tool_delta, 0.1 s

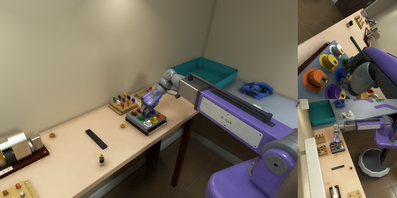R 40 621 835, -22 96 15, -69 -4 -72, 13, tips 15 33 122, 23 62 122, 6 61 122, -8 29 65, -17 31 56. Base. Camera 684, 4 54 84, 100 -8 0

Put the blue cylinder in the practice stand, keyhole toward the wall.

R500500500500500500501t500500500i500501500m500501500r500500499l500500501 B500500500
